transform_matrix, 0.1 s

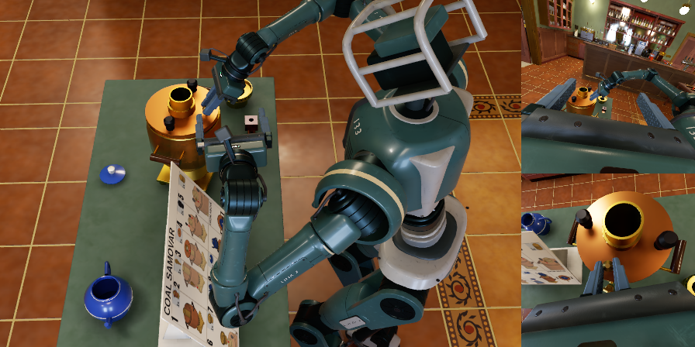R 543 -9 282, 44 36 -82, 64 -77 0, 18. L 325 235 557, 57 -82 -7, -82 -57 3, 110. Base. Camera -147 1010 1462, 30 -57 -76, -89 -47 0
right matrix: 0.632 0.639 0.438 0.543 0.526 -0.769 0.363 -0.009 0.569 0.001 -0.823 0.282; gripper: 0.018
left matrix: 0.060 -0.822 0.566 0.325 -0.043 -0.569 -0.821 0.235 0.997 0.025 -0.070 0.557; gripper: 0.110
base: 0.000 0.000 0.000

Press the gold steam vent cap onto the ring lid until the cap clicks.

right matrix: 0.632 0.639 0.438 0.543 0.526 -0.769 0.362 -0.010 0.569 0.002 -0.822 0.282; gripper: 0.000
left matrix: 0.061 -0.822 0.566 0.325 -0.043 -0.569 -0.821 0.235 0.997 0.025 -0.070 0.557
